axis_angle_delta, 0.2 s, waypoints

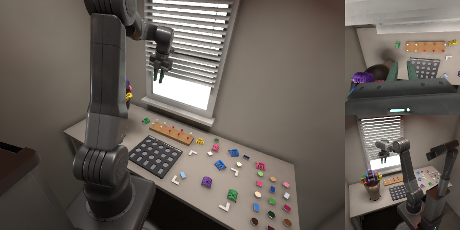R 594 20 331, 5 17 -98, -17 -97 -17, 24. Base. Camera -203 -259 672, 81 19 -56, 26 -96 6

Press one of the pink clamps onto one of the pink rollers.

position: -0.9 -5.2 -2.0; rotation: -0.29 -0.75 -0.60 2.5
base: 0.0 0.0 0.0
